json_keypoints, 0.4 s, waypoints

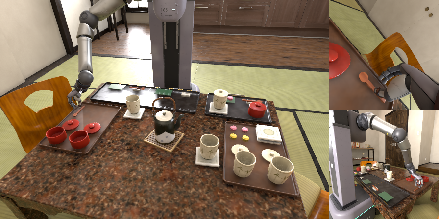R 327 -495 367, 0 0 -100, -17 -99 0, 18, tips 13 24 104, 20 55 106, 5 55 105, -8 34 55. Base. Camera 1207 76 996, -81 -8 -58, -8 100 -3
{"arm": {"points": [326.9, -495.0, 486.6, 329.8, -476.2, 366.6, 323.4, -513.5, 366.5], "thumb": [12.5, 24.3, 104.2], "index": [20.0, 54.9, 105.6], "middle": [5.3, 54.6, 105.3], "ring": [-8.3, 34.0, 55.4]}, "base": [0.0, 0.0, 0.000]}

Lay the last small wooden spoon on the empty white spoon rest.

{"arm": {"points": [328.3, -488.0, 460.7, 331.2, -468.8, 340.7, 324.7, -507.0, 340.7], "thumb": [12.5, 23.4, 104.2], "index": [19.9, 55.5, 105.6], "middle": [5.2, 54.2, 105.3], "ring": [-8.3, 34.3, 55.7]}, "base": [0.1, -0.1, 0.001]}
